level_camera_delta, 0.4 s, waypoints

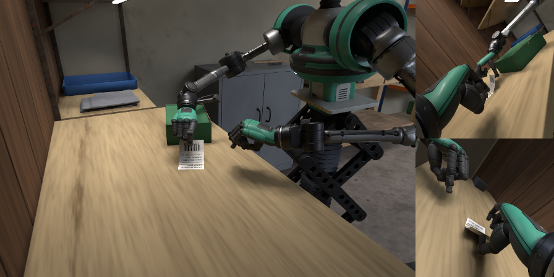R -54 360 749, 1 89 -46, 2 -46 -89, 26, tips 16 18 106, 16 75 108, 6 43 75, -10 40 66, -21 39 59. L 75 338 716, -60 74 31, 66 67 -33, 0, tips 21 -44 80, 18 -48 125, 6 -44 74, -10 -40 66, -22 -38 60. Base. Camera 1241, 0 40 92, 100 1 0

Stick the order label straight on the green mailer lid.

R500502505498500500491t501506500i501491500m500500499r500500501l500500500 L500500500t500500501i500500500m500500500r500500501l500500501 B500500500
